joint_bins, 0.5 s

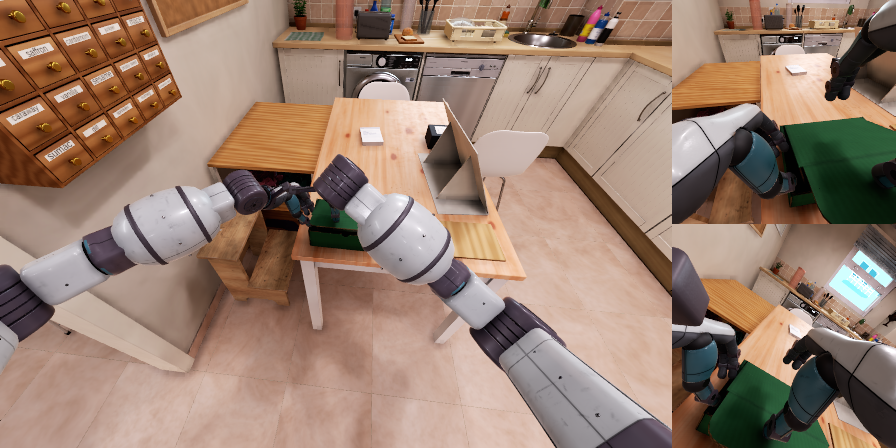R joints 65 16 -50 110 2 -93 54, 747 36 929, 22 -1 -98, 97 -5 22, 101, tips 22 -4 153, 30 118 155, 6 118 154. L joints 70 50 -61 103 48 -48 67, 757 135 842, -1 -50 -87, -100 -6 5, 39, tips 22 -29 153, 30 -88 154, 6 -88 154. Torso joints 466. Base. Head 4 48. Camera 202 5 1424, 67 5 -74, 7 -100 0

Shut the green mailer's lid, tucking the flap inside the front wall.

123 129 126 128 124 131 131 218 128 128 128 128 128 128 128 128 128 134 127 129 98 176 154 78 85 128 128 128 128 128 128 128 127 128 128 128 128 128 128 128
